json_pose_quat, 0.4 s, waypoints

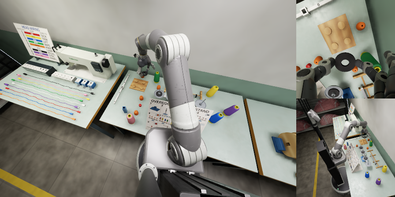R 674 254 912, 3 -1 -100, 80 -60 3, 50, tips 0 -39 176, 30 103 172, 0 34 178, -30 104 172. Base. Camera 8 162 1568, 51 4 -86, 9 -100 0
{"arm": {"position": [0.674, 0.254, 0.912], "rotation": [0.013, 0.894, 0.448, 0.010], "gripper": 0.050, "thumb": [0.000, -0.039, 0.176], "index": [0.030, 0.103, 0.172], "middle": [0.000, 0.034, 0.178], "ring": [-0.030, 0.104, 0.172]}, "base": [0.000, 0.000, 0.000]}

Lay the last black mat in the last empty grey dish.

{"arm": {"position": [0.606, 0.185, 0.968], "rotation": [0.016, 0.891, 0.455, 0.006], "gripper": 0.035, "thumb": [0.000, -0.037, 0.175], "index": [0.030, 0.111, 0.168], "middle": [0.000, 0.032, 0.177], "ring": [-0.030, 0.111, 0.168]}}
